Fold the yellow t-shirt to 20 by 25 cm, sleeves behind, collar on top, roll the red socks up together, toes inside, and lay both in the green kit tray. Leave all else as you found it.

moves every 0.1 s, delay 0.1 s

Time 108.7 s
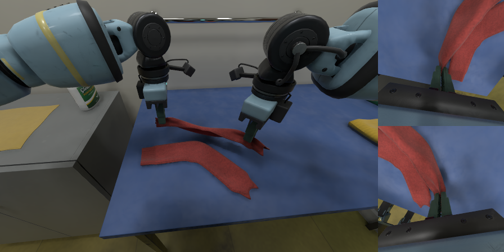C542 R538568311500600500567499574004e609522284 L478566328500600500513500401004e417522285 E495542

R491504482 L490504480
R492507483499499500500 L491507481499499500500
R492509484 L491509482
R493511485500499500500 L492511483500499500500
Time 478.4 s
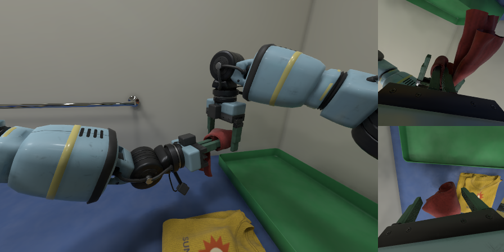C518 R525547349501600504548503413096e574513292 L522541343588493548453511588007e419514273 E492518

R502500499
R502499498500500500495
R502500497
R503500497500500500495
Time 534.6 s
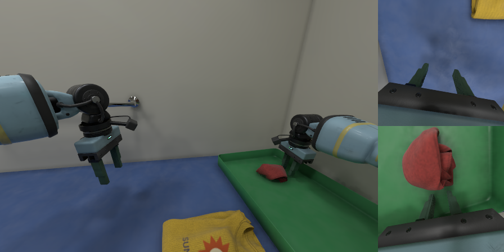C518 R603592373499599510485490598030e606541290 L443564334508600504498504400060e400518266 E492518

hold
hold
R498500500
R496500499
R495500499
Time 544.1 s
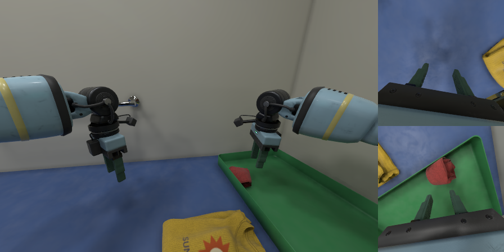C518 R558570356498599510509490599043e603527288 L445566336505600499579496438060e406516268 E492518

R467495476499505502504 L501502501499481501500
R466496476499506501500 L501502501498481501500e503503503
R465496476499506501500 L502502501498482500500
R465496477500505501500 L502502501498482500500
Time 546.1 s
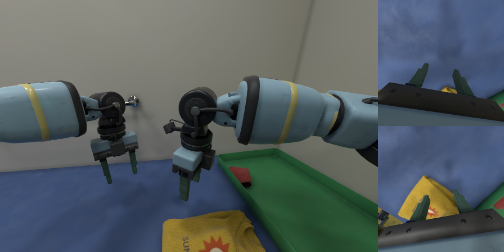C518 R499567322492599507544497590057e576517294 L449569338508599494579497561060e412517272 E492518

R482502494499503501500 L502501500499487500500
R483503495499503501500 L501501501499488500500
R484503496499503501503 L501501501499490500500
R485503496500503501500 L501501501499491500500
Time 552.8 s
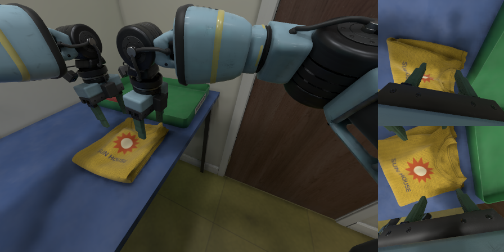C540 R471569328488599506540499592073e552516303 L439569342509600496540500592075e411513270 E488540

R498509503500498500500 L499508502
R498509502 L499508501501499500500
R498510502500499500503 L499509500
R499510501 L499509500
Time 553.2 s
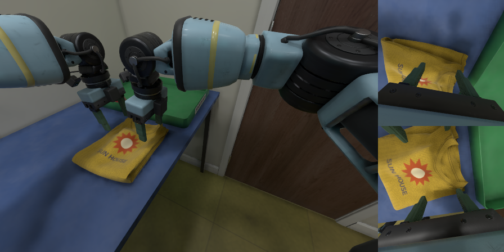C540 R470573330488599506538499593074e551518304 L439573342508600497538500593075e411514271 E488540

R500509501 L499508501
R500509501 L500508500
R500509500 L500507500
R500508500 L500506500
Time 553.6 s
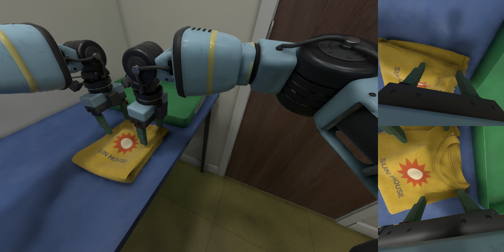C540 R470577330488599506537499593076e550520304 L438576342508600497538500593075e410515271 E488540

R500506500 L500505500
R500505500 L500505500
R500504500 L500504500
R500503500
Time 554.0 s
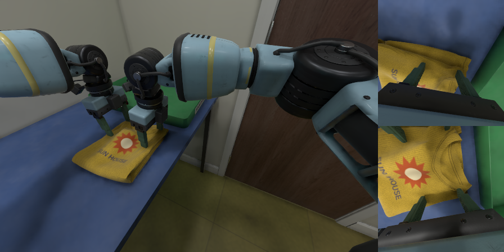C540 R470579330487599506537499593076e550522305 L438578342508600497538500593075e410517271 E488540

hold
hold
hold
R500501500 L500502500
R499504501 L500504499
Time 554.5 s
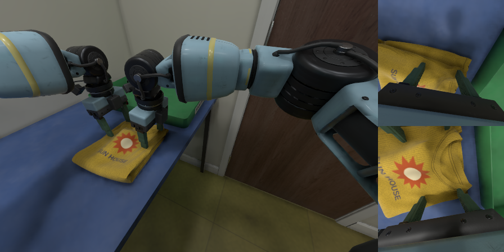C540 R470580330487599506537499593076e551522305 L438579342508600497538500593075e410517271 E488540

R499507501 L501507499
R499507500 L501507499
R499507500 L501508499
R499507500 L501507498
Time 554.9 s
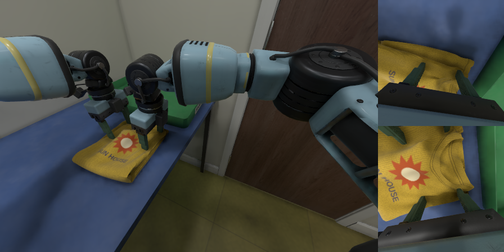C540 R470583330488599506537499593076e550523305 L439581342508600497538500593075e409518271 E488540

R499506500 L501507499
R500502500
hold
R500502501
R500503501 L500503499
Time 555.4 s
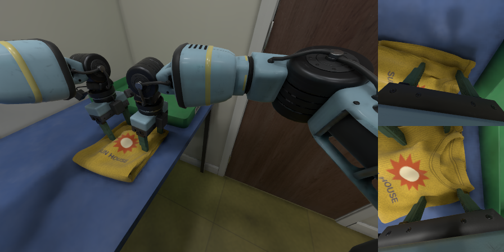C540 R469584330487599506537499593076e550524305 L439583342508600497538500593075e409518271 E488540

hold
R500503500500500500497
R499503500500501500509
hold
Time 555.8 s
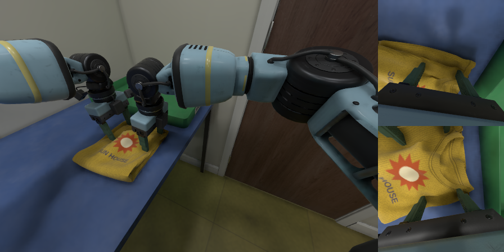C540 R469584330487599506537499593073e550524305 L439582342508600497538500593075e409518271 E488540

R500503501500500500500
hold
hold
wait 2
R500503501500500500492 L500504500499500500492
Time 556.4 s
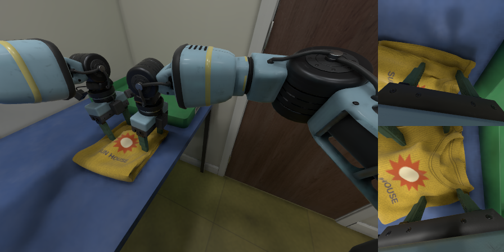C540 R469584330487599506538499593075e550524305 L439582342508600497538500593075e409518271 E488540

hold
hold
hold
R500503500500500499493 L500503500499500500493
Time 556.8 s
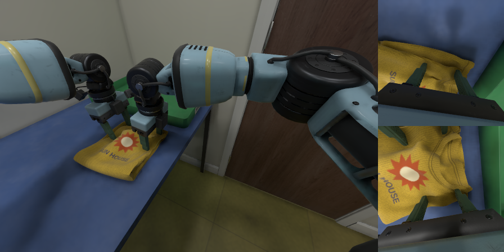C540 R469584330487599506538499593067e550524306 L439583342508600497538500593067e409518272 E488540

hold
R500504501 L500504500
hold
R500503501500500500493 L500504500500500500492
hold
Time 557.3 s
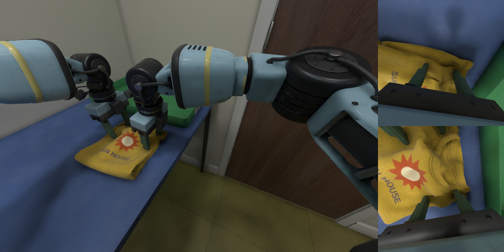C540 R469584330488599506538499593060e550524305 L439582342508600496537500593061e409518272 E488540

hold
L500503500
R500504500499500500492 L500503500499500501493
hold
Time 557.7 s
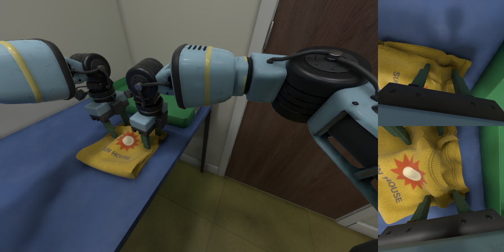C540 R469584330487599507538499593047e550524305 L439582342508600497537500593047e409518272 E488540

R501503501 L500504500500500500500
hold
R500504501500500500493 L499503500500500500492
hold
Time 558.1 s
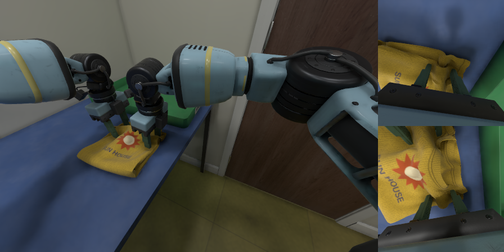C540 R469584330487599506538499593040e550524306 L439582342508600497537500593040e409518272 E488540

hold
L500504501
R501503500500500499492 L500504501499500500493
hold
R500504500
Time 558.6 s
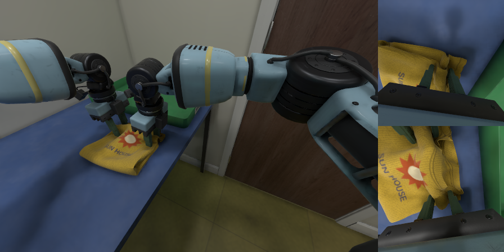C540 R469584330487599507538499593032e550524306 L439582342508600497537500593033e409518272 E488540

R500504501499500500500
R500504501499500500492 L499504500500500500492
hold
hold
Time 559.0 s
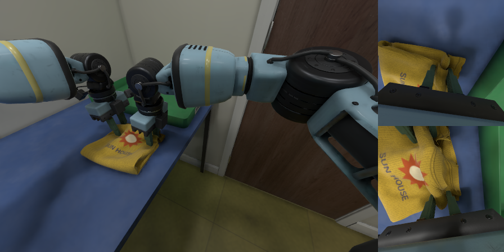C540 R469584330487599506538499593026e550524306 L439582342508600497538500593026e409518272 E488540

hold
R501504500500500500492 L500504500499500500492
hold
hold
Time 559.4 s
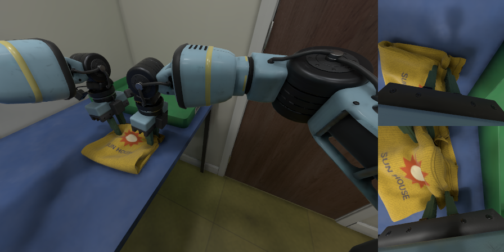C540 R469584330487599507538499593020e550524306 L439582342508600496537500593020e409518272 E488540

hold
R500504500499500499490 L499504501500500500490
R500503500499500499490 L500504501500500500490
R500504500499500499493 L499504500500500500493
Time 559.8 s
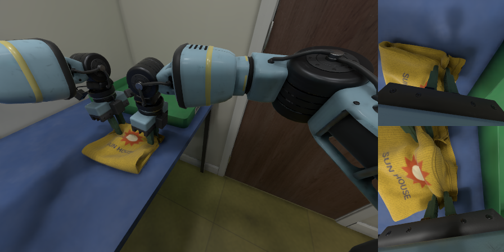C540 R469584330487599506538499593015e550524306 L439582342508600497537500593014e409518272 E488540

R500504500500500500493 L499504500500500501493
R500504500500500500493 L499504500500500501494
R501504501499500499493 L500504500499501500494
R500504501499500499494 L499504500499500500494
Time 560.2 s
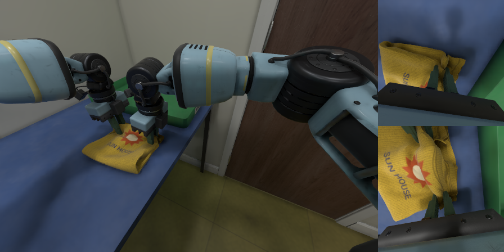C540 R469584330487599507538499593013e550524306 L439582342508600497537500593013e409518272 E488540

R500504500
hold
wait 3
R500502500 L499502500
R500501500 L499501500
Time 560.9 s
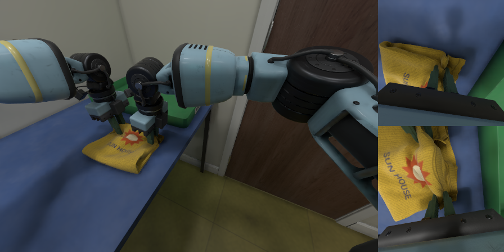C540 R469584330487599506538499593013e550524306 L439582342508600497537500593012e409518272 E488540

R500499500 L499499500
R500496500 L499497500
R500494500 L499494500
R499493499 L499493500
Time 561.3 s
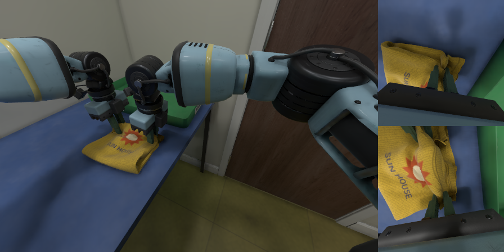C540 R469583330487599506538499593013e550524305 L439581341508600496537500593012e409518271 E488540

R499492499 L499492500
R500490500 L499491499
R500489500 L499490499
R499489500 L500489500
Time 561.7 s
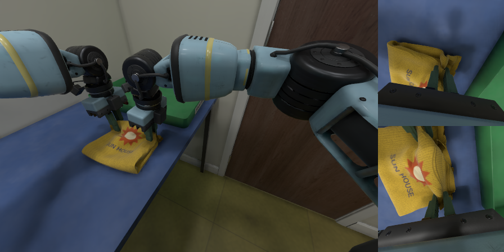C540 R469579330488599506538499593013e550522305 L439578341508600496537501593012e409516271 E488540

R499489499 L500489500
R499489499 L499489499
R499488500 L499489499
R499488500 L499489500
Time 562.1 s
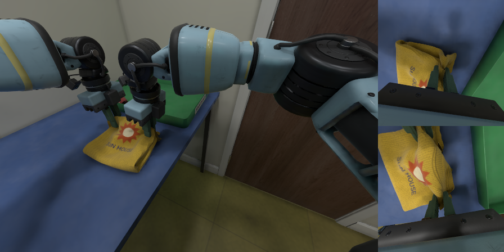C540 R469574330487599506538499592013e549520304 L438573341508600496537501593012e409514270 E488540

R500489499 L499489500
R500490499 L499489500
R499490500 L500490500
R499490500 L500491499
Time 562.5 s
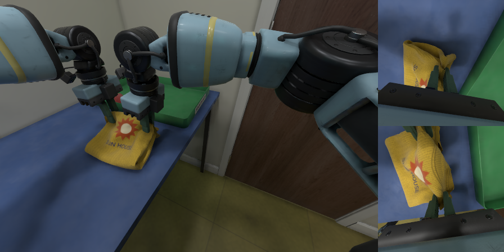C540 R468570329488599506538499592013e549518303 L438568341508600496537500593012e410512269 E488540

R499491499 L499492499
R499491499 L499492500
R499493500 L499493500
R500494500 L499494500
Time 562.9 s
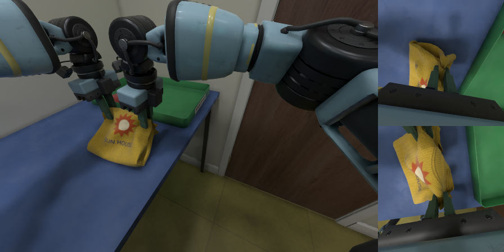C540 R468565329488599506538499592013e548516302 L438565341508600496537500593012e410511269 E488540

R500495500 L499495500
R500496500 L500496500
hold
hold
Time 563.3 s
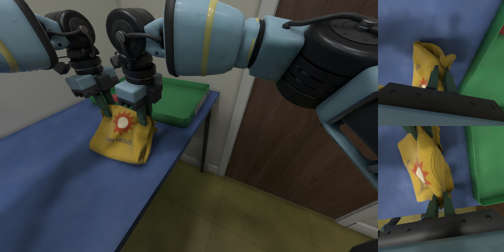C540 R468563329488599506538499592013e547515302 L437563341508600496537501593012e411510269 E488540

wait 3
B501499500
hold
B502499500
B503498500
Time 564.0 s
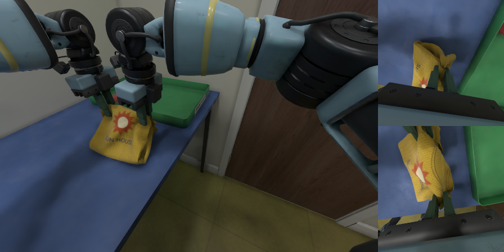C540 R468563329488599506538499592013e547515302 L437562341508600496537501593012e411510269 E488540

B504497500
B505497500
B506497500
B506496500
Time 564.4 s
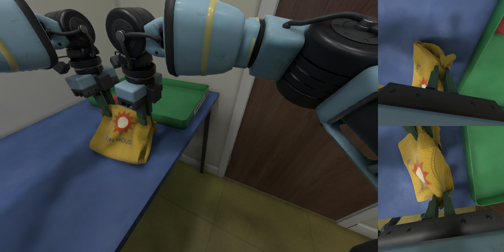C540 R468563329487599506538499592013e547515302 L437562341508600496537500593012e411510269 E488540

B507495500
B508495500
R500500500 B508494500
B509494500
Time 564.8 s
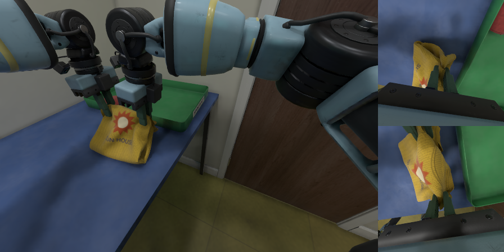C540 R468563329487599506538499592013e547515301 L437562341508600496537500593012e410510268 E488540

B510494500
B510493500
B511493500
B511492500
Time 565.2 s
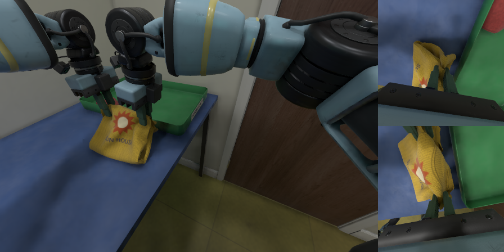C540 R468563329488599506538499592013e547515301 L437563341508600496537500593012e411510268 E488540

B512492500
B512492500
B513492500
B513491500
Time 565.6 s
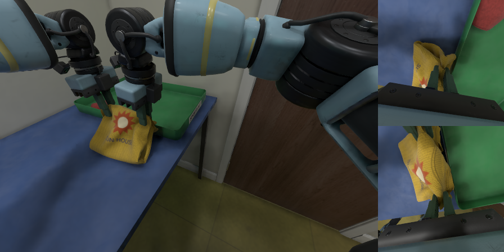C540 R468563329488599506538499592013e547515301 L437562341508600496537500593012e410510268 E488540

B514491500
B514491500
B514490500
B514490500
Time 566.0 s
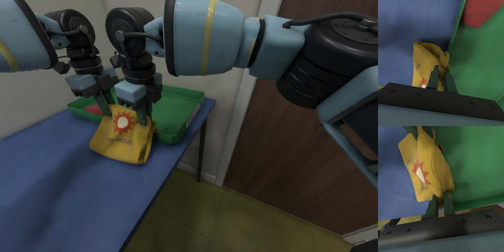C540 R468563329488599506538499592013e547515301 L437562341508600496537500593012e410510268 E488540

B514491500
B514491500
B515490500
B515490500
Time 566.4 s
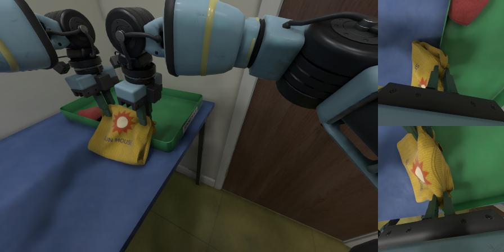C540 R468563329488599506538499592013e547515301 L437562341508600496537501593012e411510268 E488540

B515490500
B514490500
B514491500
B514491500
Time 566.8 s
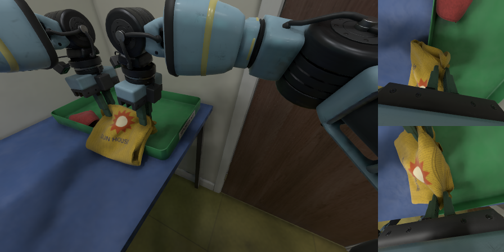C540 R468563329488599506538499592013e547515301 L437562341508600496537501593012e410510268 E488540

B514491500
L500500500 B514491500
B513491500
B513491500
